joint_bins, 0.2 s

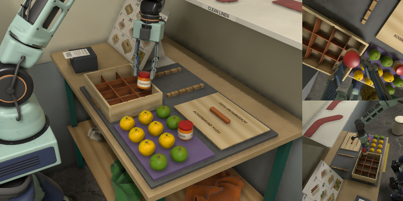R joints 2 34 29 94 -17 66 -12, 484 150 166, -15 -6 -99, 69 -72 -6, 48. Torso joints 371. Base. Camera 3 -767 700, 41 74 -54, 87 -49 0

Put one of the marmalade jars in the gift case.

110 136 130 118 130 124 144 77 128 128 128 128
